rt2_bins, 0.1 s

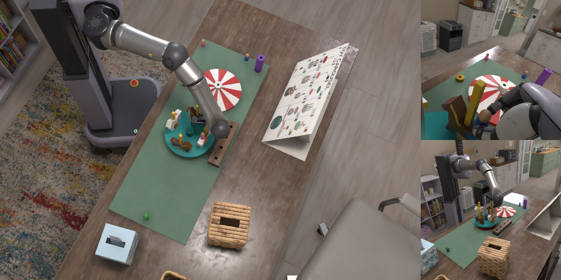R 404 -364 133, -45 20 -87, 42 91 -1, 7, tips 13 24 105, 13 49 106, 6 38 53, -8 36 47. Base. Camera 318 -1050 1671, 6 35 -93, 100 -9 4

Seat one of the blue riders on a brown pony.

0 128 128 127 128 128 128 255 128 128 128 128 128 128 128 128 128 128 128 128 128 128 128
